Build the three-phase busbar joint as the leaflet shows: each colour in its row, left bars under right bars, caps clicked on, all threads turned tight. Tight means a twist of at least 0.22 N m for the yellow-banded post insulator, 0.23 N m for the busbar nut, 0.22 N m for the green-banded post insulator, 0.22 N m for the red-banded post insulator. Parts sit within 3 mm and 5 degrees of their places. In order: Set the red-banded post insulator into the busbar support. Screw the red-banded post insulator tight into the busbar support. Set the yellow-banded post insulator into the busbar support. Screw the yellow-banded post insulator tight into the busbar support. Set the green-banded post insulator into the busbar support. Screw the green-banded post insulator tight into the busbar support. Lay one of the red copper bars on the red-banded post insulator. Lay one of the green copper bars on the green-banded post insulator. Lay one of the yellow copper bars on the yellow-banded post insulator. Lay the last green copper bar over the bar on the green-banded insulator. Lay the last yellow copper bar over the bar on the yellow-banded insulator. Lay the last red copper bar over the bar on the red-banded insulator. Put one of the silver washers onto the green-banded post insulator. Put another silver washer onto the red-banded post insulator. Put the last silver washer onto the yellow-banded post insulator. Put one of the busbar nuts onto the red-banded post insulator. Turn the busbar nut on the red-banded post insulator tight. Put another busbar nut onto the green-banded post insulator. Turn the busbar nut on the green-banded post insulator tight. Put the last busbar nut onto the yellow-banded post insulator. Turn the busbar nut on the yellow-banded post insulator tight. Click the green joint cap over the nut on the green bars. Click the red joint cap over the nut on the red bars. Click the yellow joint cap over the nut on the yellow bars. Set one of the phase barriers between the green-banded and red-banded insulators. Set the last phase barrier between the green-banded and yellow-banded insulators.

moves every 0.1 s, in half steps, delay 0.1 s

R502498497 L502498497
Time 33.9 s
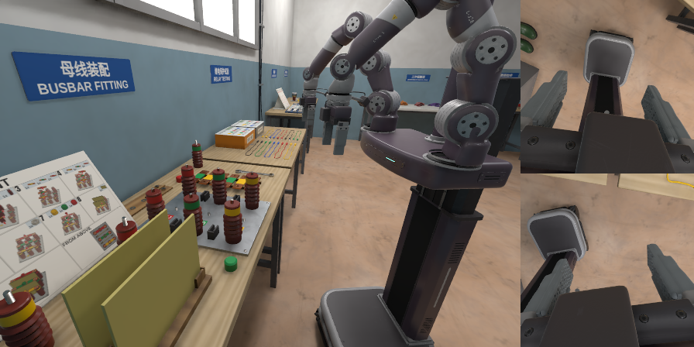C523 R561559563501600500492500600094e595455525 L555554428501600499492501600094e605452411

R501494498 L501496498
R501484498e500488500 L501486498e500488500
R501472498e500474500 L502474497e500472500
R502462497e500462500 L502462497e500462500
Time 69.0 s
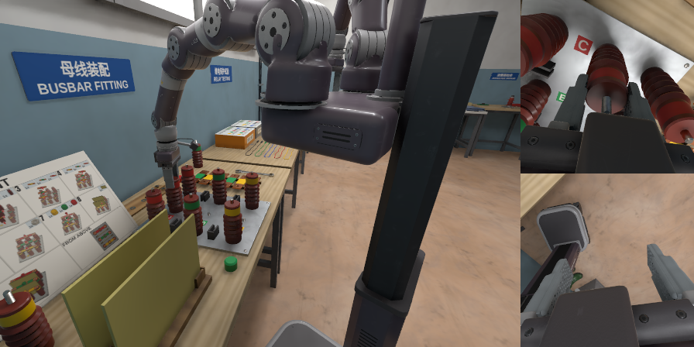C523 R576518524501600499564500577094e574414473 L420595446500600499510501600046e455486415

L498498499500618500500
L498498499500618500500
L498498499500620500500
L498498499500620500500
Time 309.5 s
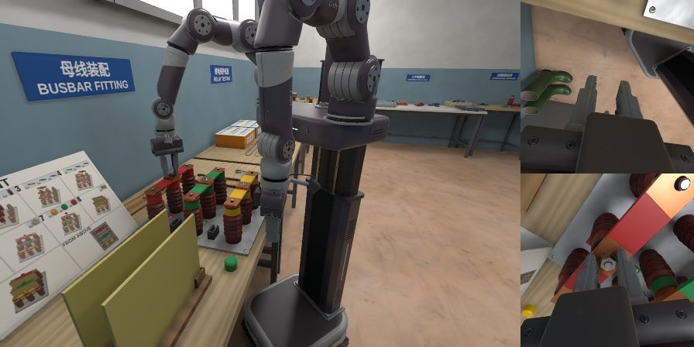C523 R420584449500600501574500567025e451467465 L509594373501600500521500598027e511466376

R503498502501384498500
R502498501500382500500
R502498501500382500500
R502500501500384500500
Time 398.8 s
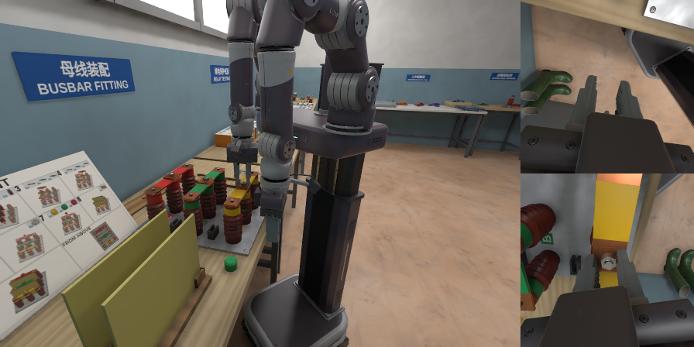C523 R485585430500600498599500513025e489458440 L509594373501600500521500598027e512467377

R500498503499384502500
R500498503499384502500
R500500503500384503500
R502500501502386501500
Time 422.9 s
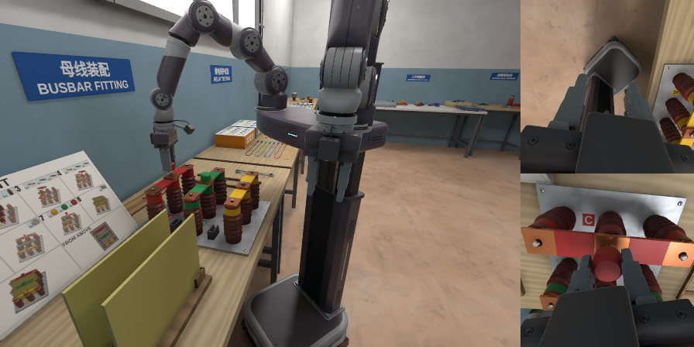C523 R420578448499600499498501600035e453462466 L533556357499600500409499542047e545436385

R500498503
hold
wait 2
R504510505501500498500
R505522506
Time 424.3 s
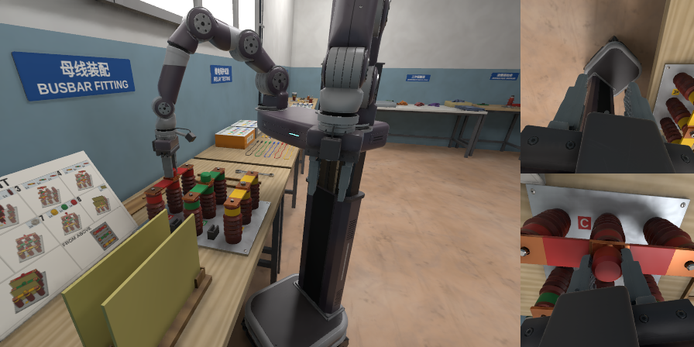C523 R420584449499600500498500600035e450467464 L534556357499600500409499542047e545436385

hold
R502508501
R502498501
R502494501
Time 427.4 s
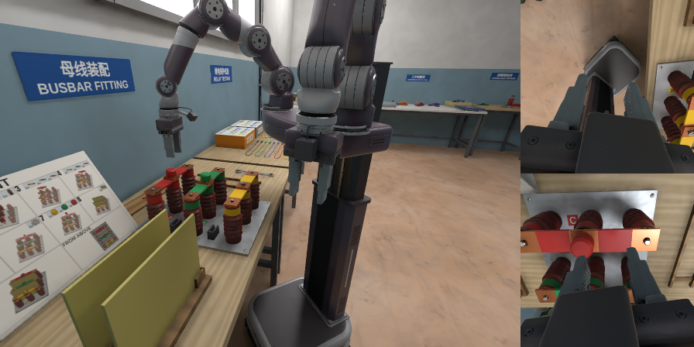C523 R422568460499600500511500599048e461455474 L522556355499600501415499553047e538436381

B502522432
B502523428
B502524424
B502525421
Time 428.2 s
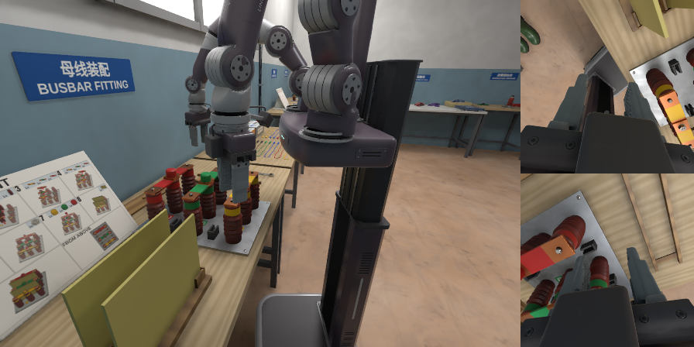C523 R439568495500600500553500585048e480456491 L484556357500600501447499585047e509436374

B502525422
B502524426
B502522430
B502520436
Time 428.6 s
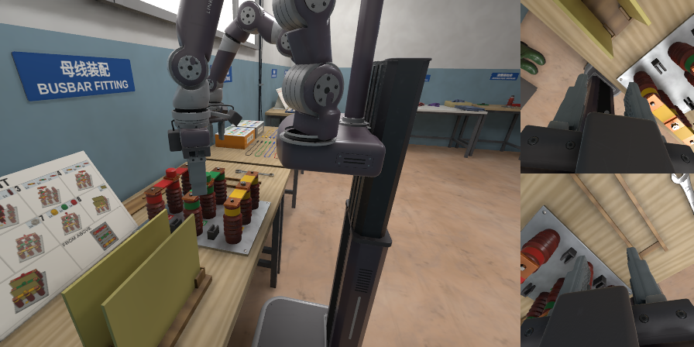C523 R453568510500600500571500570048e493456496 L465556365500600501468499595047e493436375

B501519442
B501517450
R503498500 B500514457
B500510466
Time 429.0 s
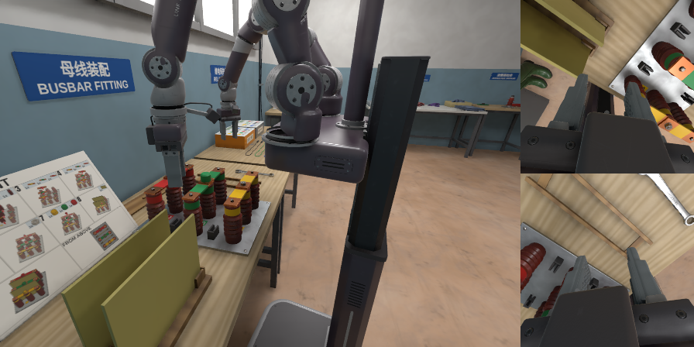C523 R465569517500600500581500558048e503455498 L453556373500600501483499599047e482436378

B500508475
B501505484
B500502492
hold
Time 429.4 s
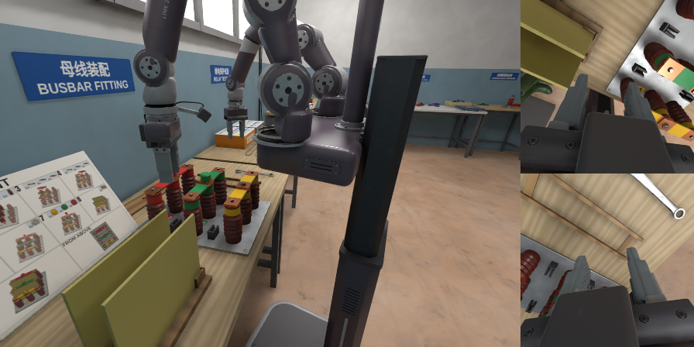C523 R473568521500600501587500550048e508455498 L447556378500600501493499600047e477436381

hold
hold
hold
hold
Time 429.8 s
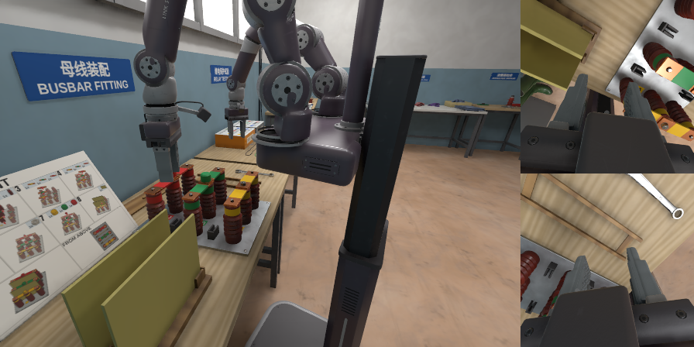C523 R473568521500600501587500549048e508455498 L447556379500600501494499600047e477436381

L486514492
L467532484500498500500
L444556475500496500500
L423574467500492500500
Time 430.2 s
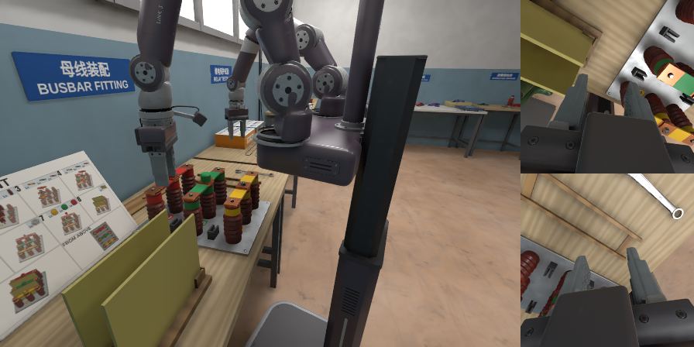C523 R473568522500600501587500549048e508456498 L443560377500600501493499600047e472439380

L412584461499490502500
L409590459499488502503
L409590459500488503500
L407590458500488503500
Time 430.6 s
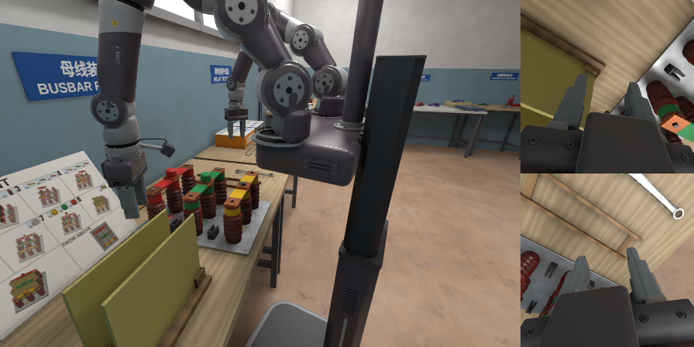C523 R473568521500600501587500549048e508455498 L428575370501600501487499599048e452456374

L406588459498488503500
L406590459498488503500
L409586462499490504500
L418580463499492504500
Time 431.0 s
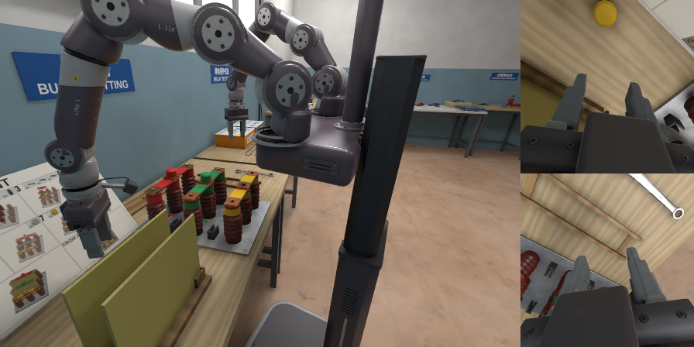C523 R473568521500600501587500549048e508455498 L405597360502600501478499597050e439479368

L438560473499494504500
L460536484
L481516492
L495502496499500502500
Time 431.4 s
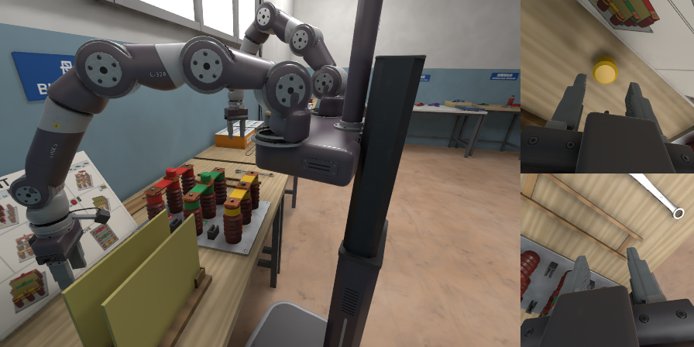C523 R473568521500600501587500549048e508455498 L391611354501600501473499596050e434500365

hold
hold
hold
hold
L502496504
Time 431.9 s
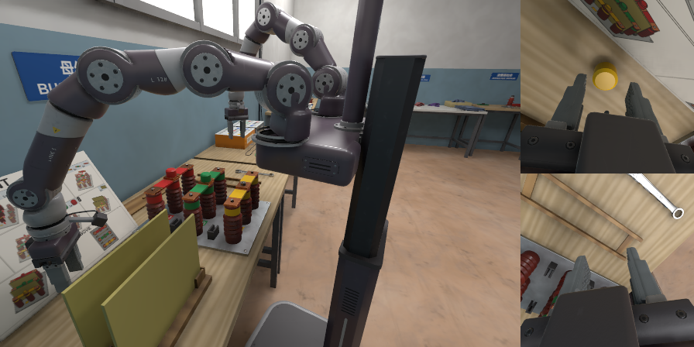C523 R473568521500600501587500549048e508455498 L391612353500600501473499596050e434501365

hold
hold
hold
L507512500
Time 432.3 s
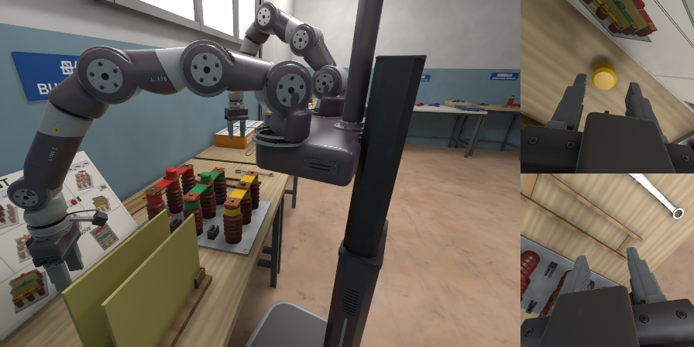C523 R473568521500600501587500549048e508455498 L390612354500600501473499596050e434501365

L511526498
L510534497
L506534499
L504532501
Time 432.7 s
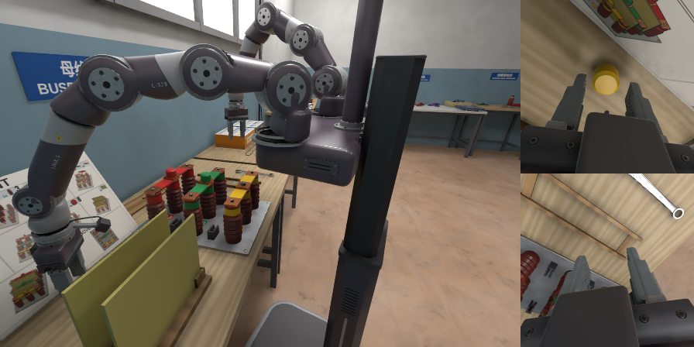C523 R473568521500600501587500549048e508455498 L392617353500600501473499596050e434505365

L504526501
L504514501
hold
L502496501
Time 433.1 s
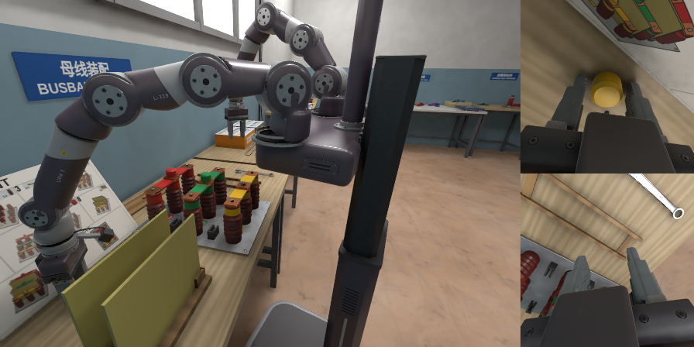C523 R473568521500600501587500549048e508455498 L392623353501600501473499596050e434511365

L502496501500498500478
hold
hold
hold
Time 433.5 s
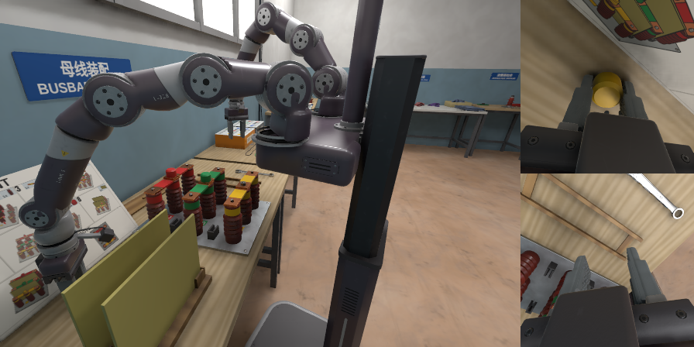C523 R473568521500600501587500549048e508455498 L392623354501600501473499596035e434511365

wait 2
L502476501499500502490
L504450501
L511416505
L518392513
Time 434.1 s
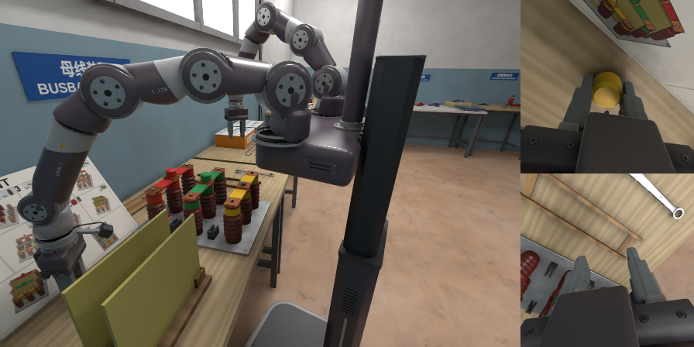C523 R473568521500600501587500549048e508455498 L392620354500600500473499596035e434505365

L534380525501498498500
L550382536501496498500
L567394551
L580410560501496496500
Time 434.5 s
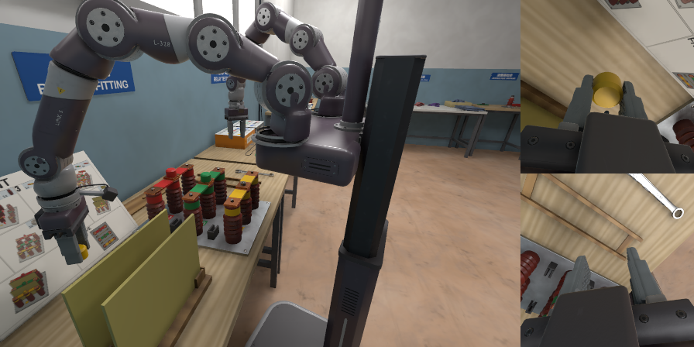C523 R473568521500600501587500549048e508455498 L397598357499600500472499596034e438480368

L591428568501496496500
L600444577501496498500
L605460580501494498500
L606472582
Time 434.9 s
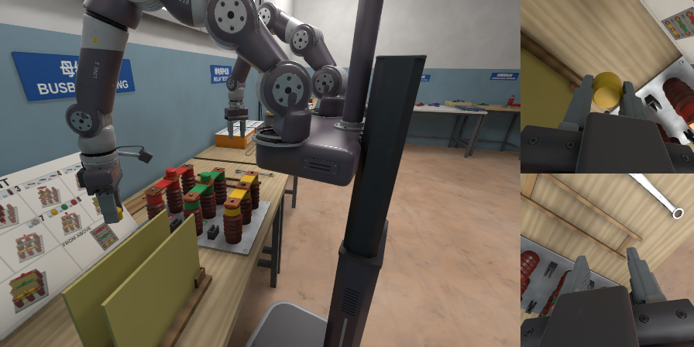C523 R473568521500600501587500549048e508455498 L416579373499600500469500595034e449459377

L608482583502496497500
Re500502500 L610490584501496498500e533470561
L610496584501494498500
L608498583
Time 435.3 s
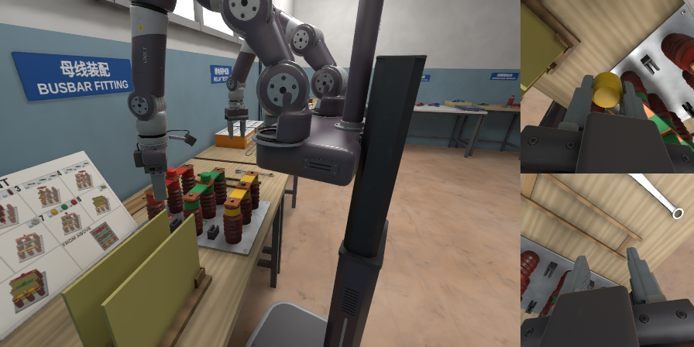C523 R473569521500600501587500549048e508456498 L438575391499600500466500594034e458450389

L608500583501496498500
Re499500502 L608500583501496498500e577498571
L602498584501496498500
L604498585502496497500
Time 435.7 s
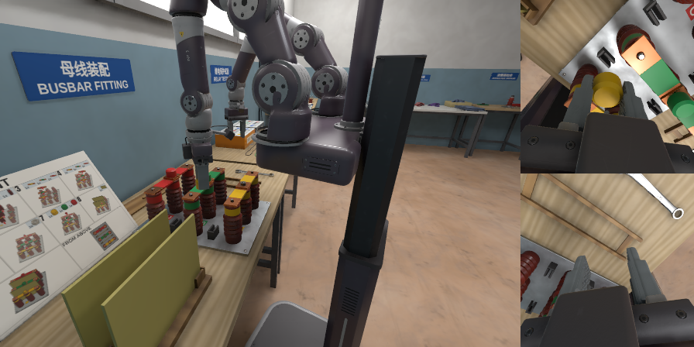C523 R473569522500600501587500549048e508455498 L460576409499600499463500593034e468449406

L600500580
L587504570
L561508552
L538510532
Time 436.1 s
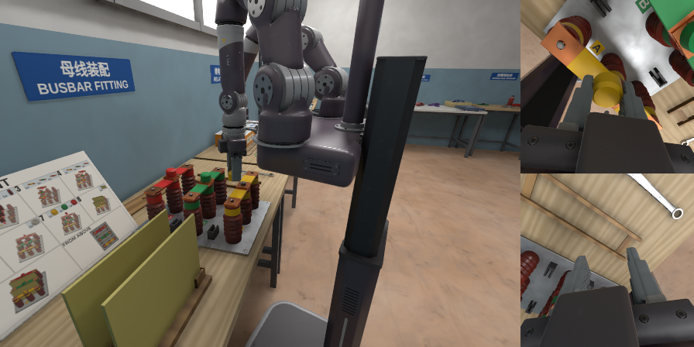C523 R474568522500600501587500549048e508455498 L481577425499600499461500592034e486450420

L518506516
L506502505503498500500
hold
hold
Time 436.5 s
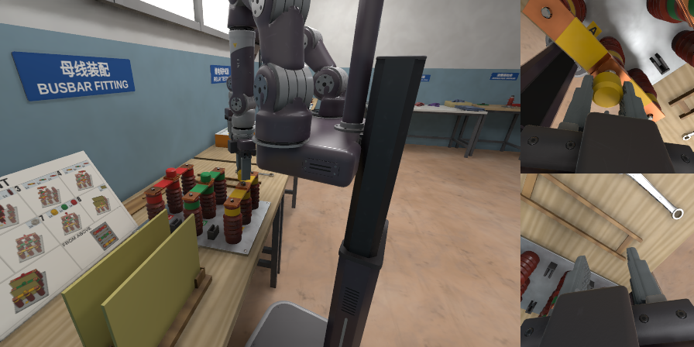C523 R473569522500600500587500549048e508456498 L486578430500600500461500592034e491452421

hold
hold
hold
L501500496
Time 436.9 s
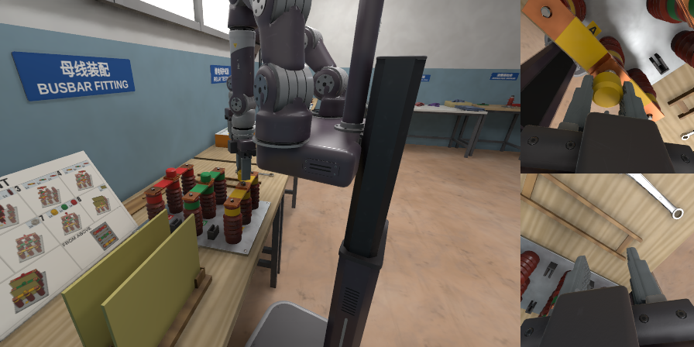C523 R473569522500600501587500549048e508456498 L486578430500600501460499592034e491452421

hold
hold
hold
L502510504
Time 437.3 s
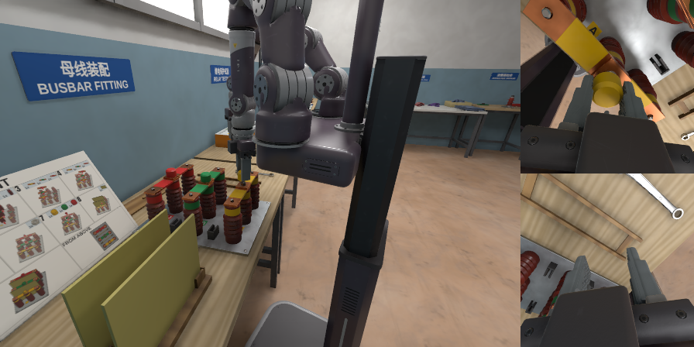C523 R473568522500600501587500549048e508455498 L486579430500600501460499592034e491452421

L501520506498500499500
L500522503
L502520501
L503520500
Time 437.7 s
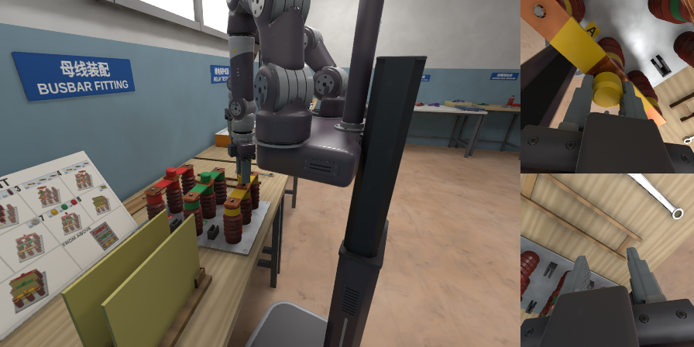C523 R473569522500600501587500549048e508456498 L486582431501600500460501592034e490456423

L501516498
L501516498
L501520498
L501522498
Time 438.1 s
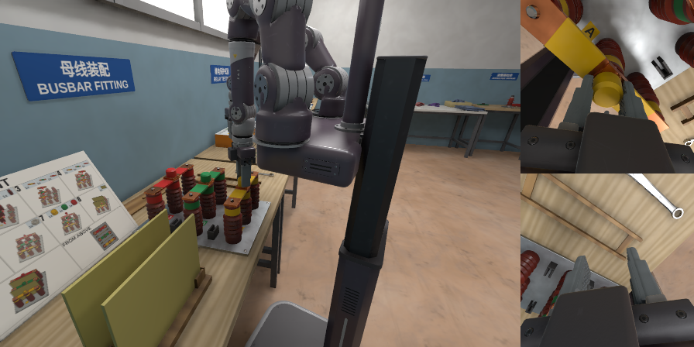C523 R474568521500600501587500549048e508455498 L486585431500600500460500592034e490458423

hold
hold
hold
L501510498
L501500498
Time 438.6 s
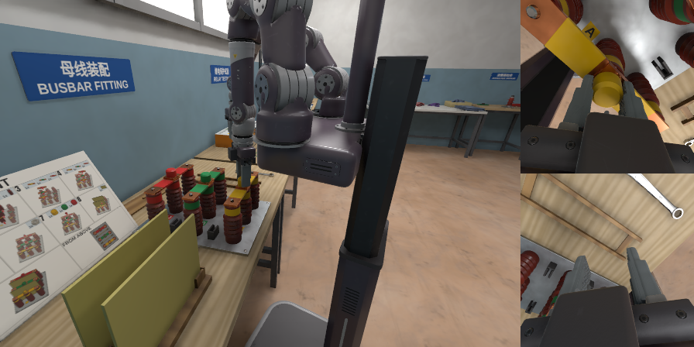C523 R474569521500600501587500549048e508456498 L486585431500600500460500592034e490458423

L501496498
hold
hold
hold
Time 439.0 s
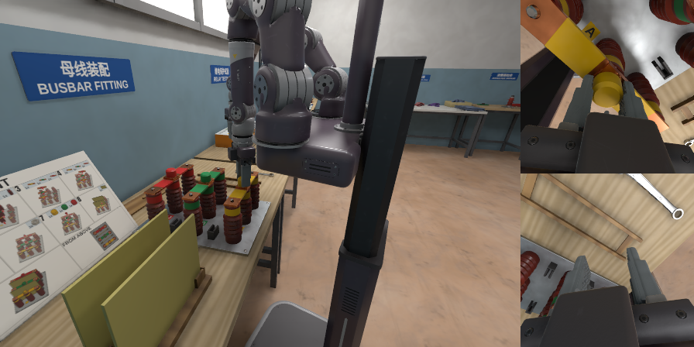C523 R473569522500600500587500549048e508456498 L486585431500600500460500592034e490458422

L503496500500500500512
hold
L502498497
hold
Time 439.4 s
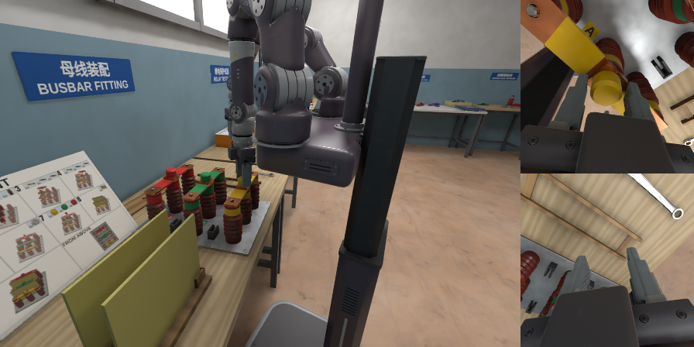C523 R473568522500600501587500549048e508455498 L486584431500600500460500592046e491458423

hold
hold
L501480498
L500462497
L489460487
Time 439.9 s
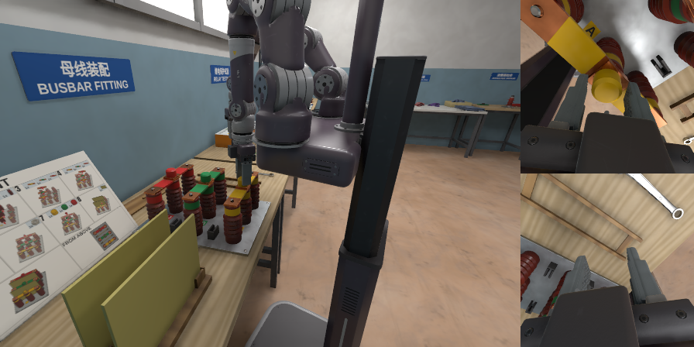C523 R473568522500600501587500549048e508455498 L486581431500600500460500592046e490456423

L473466476500498500500
L443472456500492500500
L417478438499486502500
L400480423499478502500
